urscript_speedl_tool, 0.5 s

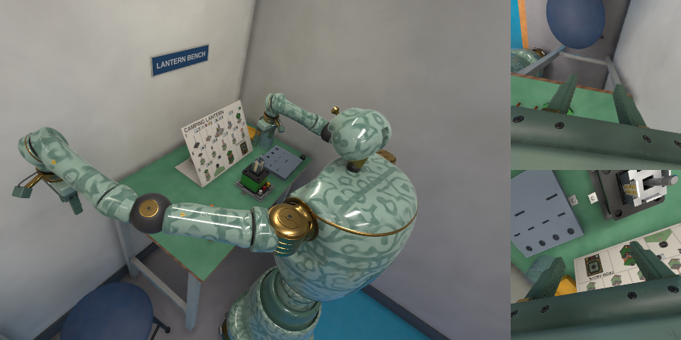R 184 723 992, -5 100 5, -69 0 -72, 96. L -397 668 467, 0 100 0, -82 0 58, 54. Base. Camera 923, 14 67 73, 98 -20 0

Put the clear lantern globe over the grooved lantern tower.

speedl(in_tool([-0.119, -0.215, 0.033, 0.04, -0.19, 0.37]), a=5) # right
rq_move(32) # right
speedl(in_tool([0.000, 0.000, 0.000, 0.00, 0.00, 0.00]), a=5) # left
rq_move(129) # left
set_base([0.000, 0.000, 0.000])
